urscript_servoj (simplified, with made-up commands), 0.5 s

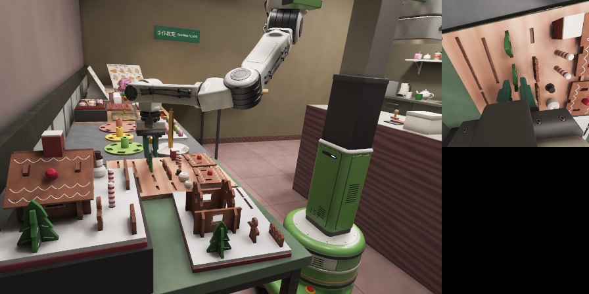R joints -46 58 93 87 -58 -86 47, 790 -47 64, 0 0 -100, -100 0 0, 21. Torso joints 596. Base. Camera 927 888 404, -38 -87 -31, -92 38 7
servoj([-0.8050, 1.0060, 1.6203, 1.5211, -1.0070, -1.5064, 0.8237])
rq_move(199)
set_torso([0.596])
set_base([0.000, 0.000, 0.0000])

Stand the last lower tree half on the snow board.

servoj([-0.8081, 0.9872, 1.6298, 1.5008, -0.9880, -1.4791, 0.8360])
rq_move(234)
set_base([0.000, 0.000, 0.0001])
